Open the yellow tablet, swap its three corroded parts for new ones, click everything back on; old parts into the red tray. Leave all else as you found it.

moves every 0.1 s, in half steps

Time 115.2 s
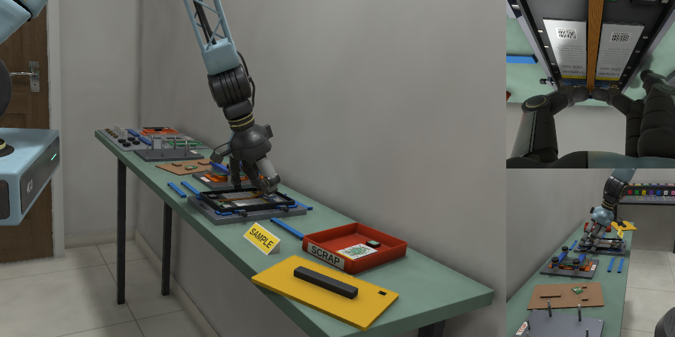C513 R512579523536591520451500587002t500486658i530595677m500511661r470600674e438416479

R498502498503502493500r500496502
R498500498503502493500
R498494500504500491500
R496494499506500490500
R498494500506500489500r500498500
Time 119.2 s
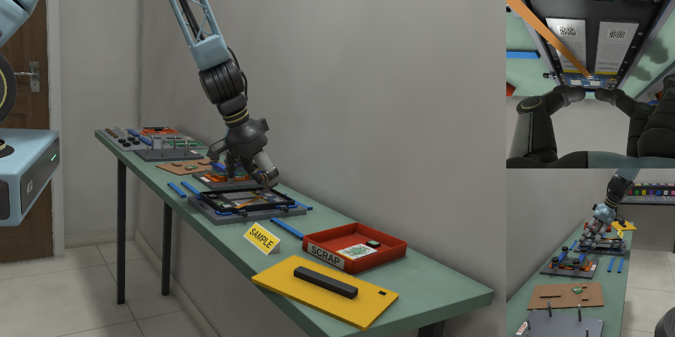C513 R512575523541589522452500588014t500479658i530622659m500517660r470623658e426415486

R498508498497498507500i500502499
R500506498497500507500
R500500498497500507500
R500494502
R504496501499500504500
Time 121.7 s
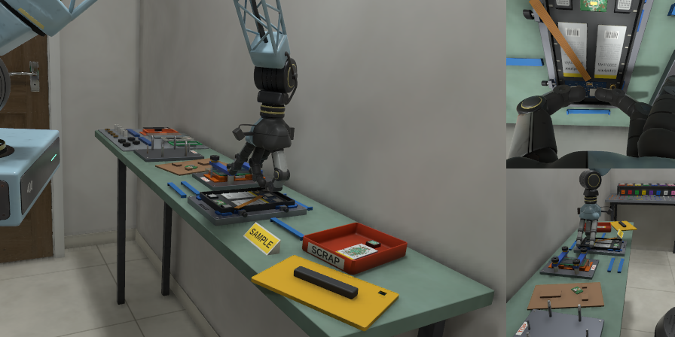C513 R513578524500600500451500587014t500480658i530625657m500517660r470624657e473430451

hold
hold
hold
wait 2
R500490498500490500500
R497480495500478500500
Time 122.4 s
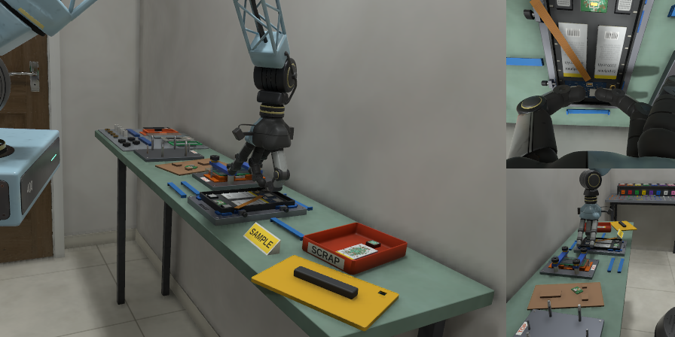C513 R513577524500600500451500587014t500480658i530625657m500517660r470624657e472429450

R494480493500468500500
R494488493500464500500
R497494495500462500500
R494496493500462500500
R494498493500462500500
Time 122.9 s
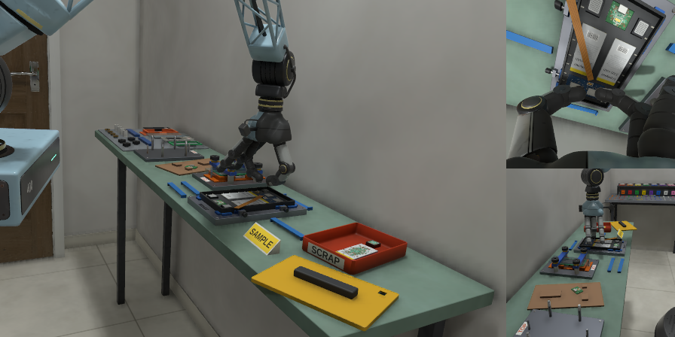C513 R512574522500600500424500565014t500480658i530625657m500517660r470624657e473428445

R495504495498464500500
R497516495498468500500
R497526495500476500500
R497518497
R498506498500496500500
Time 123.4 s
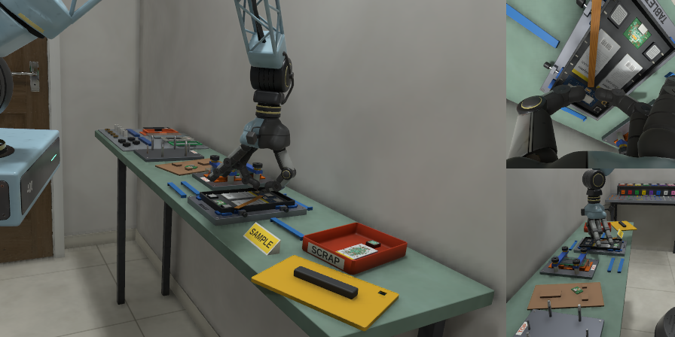C513 R511577521500600500410500544014t500480658i530625657m500517660r470624657e476431443

hold
hold
hold
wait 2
R498512502
R498524502
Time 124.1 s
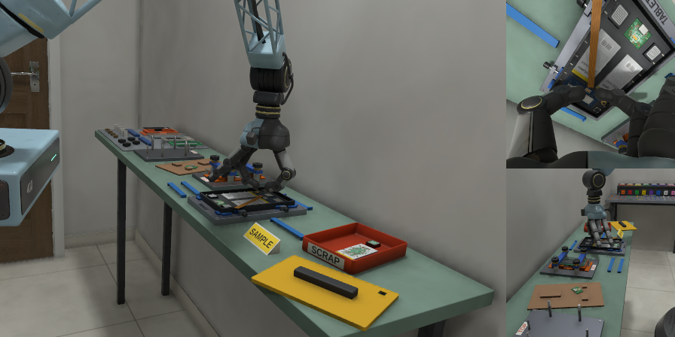C513 R511578521500600500410500544014t500480658i530625657m500517660r470624657e476432443

R498528502
R500522500
hold
hold
R500502500t500502500m500499501
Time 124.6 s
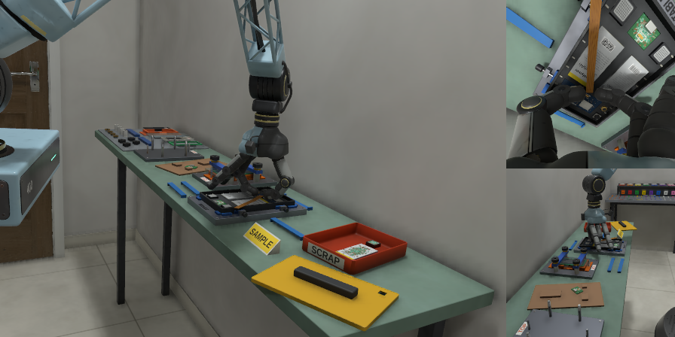C513 R511582521500600500410500544014t500480658i530625657m500517660r470624657e478434445

Rt500505500m500496501
Rt500505500
Rt500500499m500496501
Rt500499499m500495500
hold
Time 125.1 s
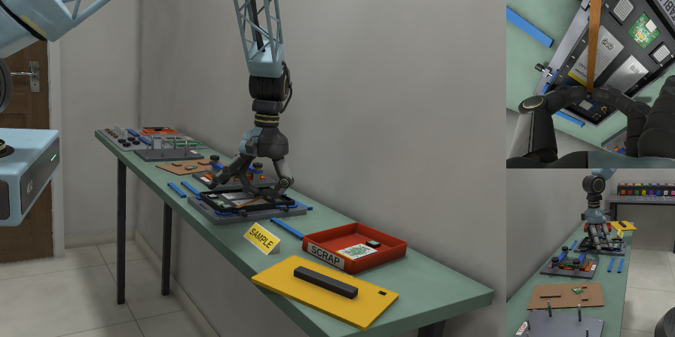C513 R511582522500600500410500544007t500482658i530625657m500512660r470624657e478434445

Rm500496501
Rt500501500m500500501
Rt500504499i500498501m500497499r500498502
Rt500506497i500494505m500494496r500493506
Rt500507496i500493506m500492495r500493506
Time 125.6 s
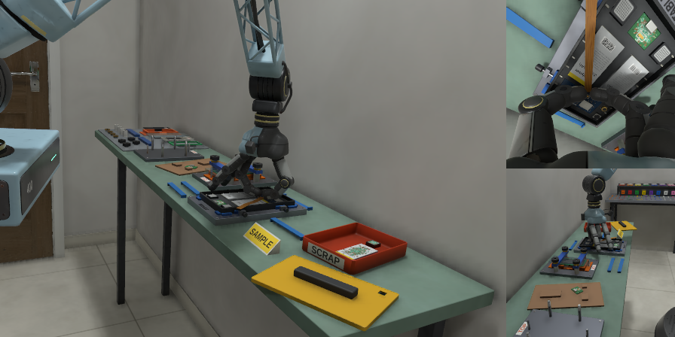C513 R511583521500600500410500544003t500482658i530621660m500509659r470620661e478434445

Ri500492506r500492506
Rt500507497i500492506m500492496r500492506
R498492500i500492506m500491495r500492506
R498480498i500492505r500492505
R495466497i500492505m500493496r500492505
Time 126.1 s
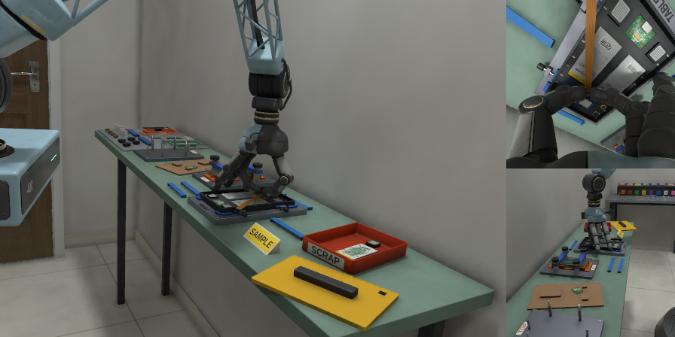C513 R510580521500600500410500544003t500482659i530610668m500509659r470608670e477433445

R493456495i500492505m500492496r500492505
R492454493t500508496i500492505r500492504
R490460494i500492505
R493476497i500494503r500496502
Rt500507495r500495502
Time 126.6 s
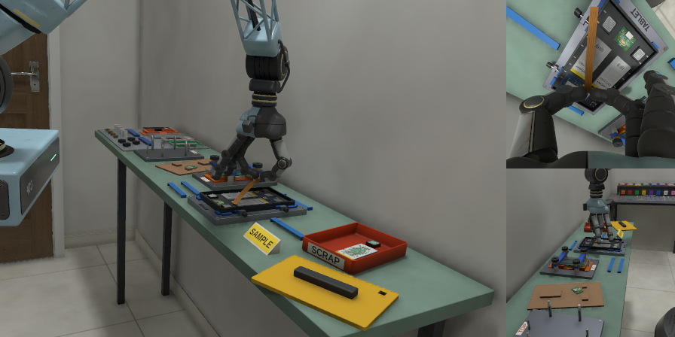C513 R508571520500600500410501544003t500483659i530600675m500509660r470599674e472427441

hold
Ri500497501
R500498500
hold
R502500500500502500500
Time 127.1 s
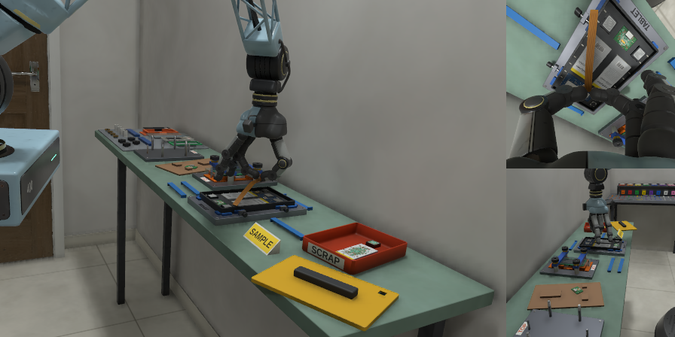C513 R508571520500600499410500544003t500483659i530595676m500509660r470595676e472427441

R504500501502510500500i500499500m500493496
R507498505503520497500t500506496m500493497
R510498506505528497500m500494497
R510498508505532495500
R512498510505534495500
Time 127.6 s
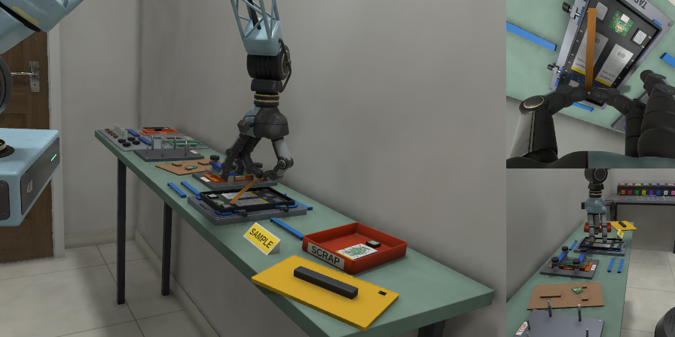C513 R511571522503600502420501560003t500483659i530594676m500509660r470595676e470425443

R512498510505534495500
R512498508505534495500
R511498506505534495500
R511498504505534495500
R512498499503532497500
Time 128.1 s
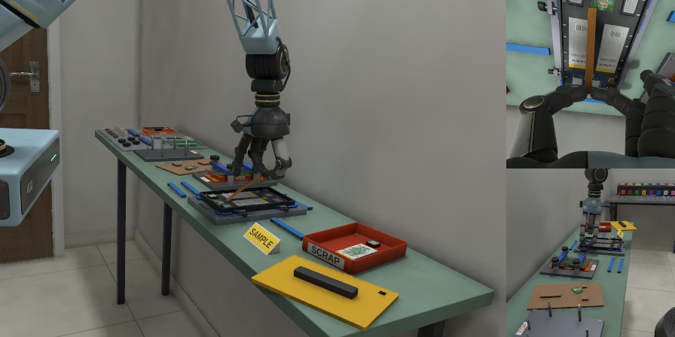C513 R514570524509599505446500584003t500483659i530594676m500509660r470595676e466423448

R520500487495520507500
R526506478490508519500
R527526482491502516500
R519542492
R509544502
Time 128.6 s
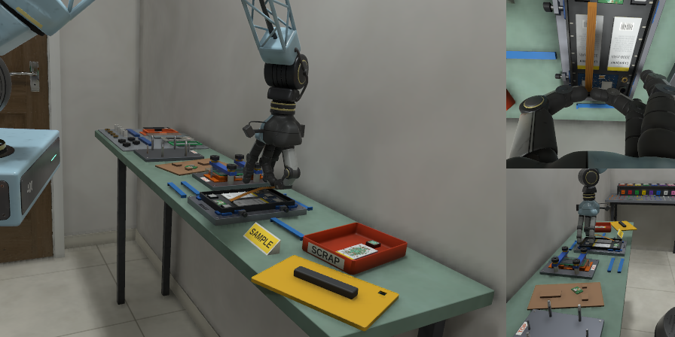C513 R519576520500600500452500588003t500483659i530594676m500509660r470595676e473429448

R507540503
R506530501
R502520500
R500512498
Re504504501
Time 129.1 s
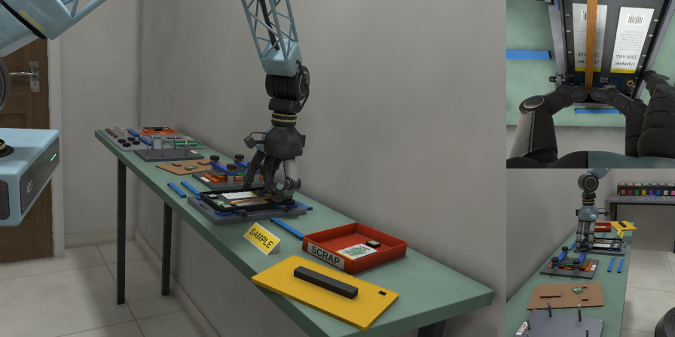C513 R520581521499600501452498587003t500483659i530598674m500509660r470597675e476433449

hold
hold
hold
Rt500503498i500498501m500497498r500499501
Rt500499500i500501500m500499500r500501500
Ri500499500m500501500r500499500
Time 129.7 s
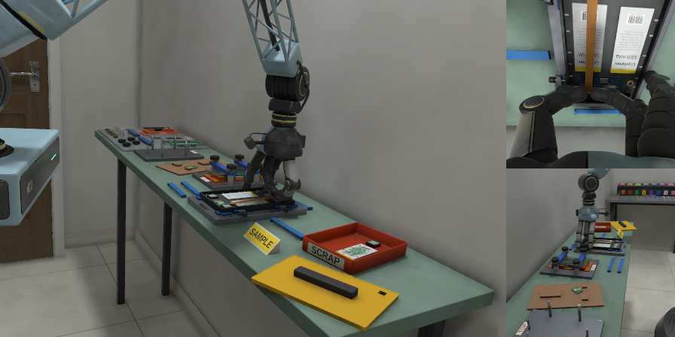C513 R520581521499600502452498588003t500483659i530600674m500509660r470599674e477433448

Ri500499501r500498500
Rt500498500i500498501m500502500r500498501
Rm500502500
Rt500495500i500499500m500506500r500499501
Rt500495500i500510495m500508500r500506497
